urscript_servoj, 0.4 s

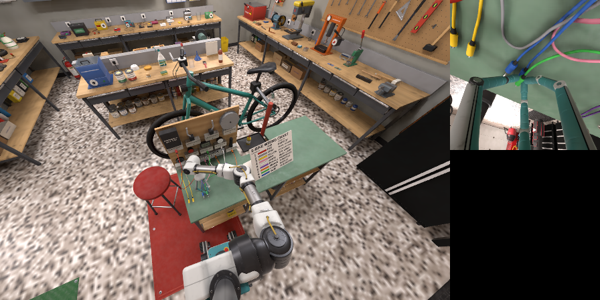R joints 67 9 -91 69 89 -99 142, 473 -18 31, -44 -15 -88, 18 -98 8, 5, tips 0 -19 198, 4 1 199, -4 0 200. Torso joints 485. Base. Camera 13 -25 1165, 57 -17 -80, -30 -95 -1
servoj([1.1706, 0.1547, -1.5881, 1.1956, 1.5610, -1.7263, 2.4767])
rq_move(247)
set_thumb([0.000, -0.019, 0.198])
set_index([0.004, 0.001, 0.199])
set_middle([-0.004, 0.000, 0.200])
set_torso([0.485])
set_base([0.000, 0.000, 0.0000])

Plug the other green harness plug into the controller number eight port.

servoj([1.1673, 0.1553, -1.5896, 1.1952, 1.5574, -1.7224, 2.4760])
rq_move(245)
set_thumb([0.000, -0.015, 0.198])
set_index([-0.005, -0.003, 0.196])
set_middle([0.006, -0.004, 0.196])
set_base([0.000, 0.000, -0.0001])
